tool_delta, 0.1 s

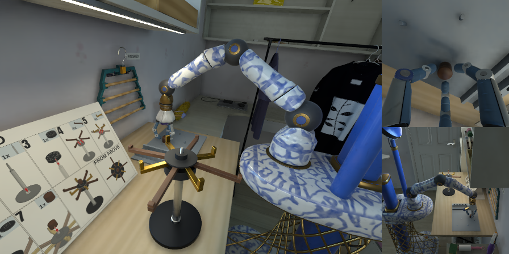R -92 428 800, 0 100 1, -28 1 -96, 41, tips 0 -29 146, 25 14 146, -24 14 146. Base. Camera 1316, 4 41 91, 100 -9 0

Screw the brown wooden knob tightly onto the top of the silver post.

R500499511500500500495t500500501i500500501m499500500 B500500500
